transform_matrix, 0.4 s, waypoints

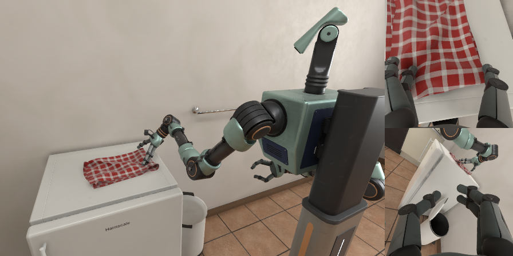R 278 -33 845, 32 94 -12, 70 -15 70, 30, tips 0 -24 145, 12 23 147, -12 23 146. L 594 478 891, 17 66 -73, 98 -9 15, 126, tips 0 75 145, 12 -94 135, -12 -72 147. Camera -395 687 1419, 83 -43 -35, -44 -90 4
right matrix: -0.643 0.695 0.320 0.278 0.306 -0.150 0.940 -0.033 0.702 0.703 -0.116 0.845; gripper: 0.030; thumb: 0.000 -0.024 0.145; index: 0.012 0.023 0.147; middle: -0.012 0.023 0.146
left matrix: -0.039 0.985 0.171 0.594 0.747 -0.085 0.660 0.478 0.664 0.153 -0.732 0.891; gripper: 0.126; thumb: 0.000 0.075 0.145; index: 0.012 -0.094 0.135; middle: -0.012 -0.072 0.147

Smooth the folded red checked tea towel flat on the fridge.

right matrix: -0.643 0.696 0.320 0.278 0.306 -0.149 0.940 -0.033 0.702 0.703 -0.117 0.845; thumb: 0.000 -0.024 0.146; index: 0.012 0.024 0.146
left matrix: 0.077 0.972 0.223 0.593 0.744 -0.205 0.636 0.469 0.663 0.117 -0.739 0.888; index: 0.012 -0.094 0.136
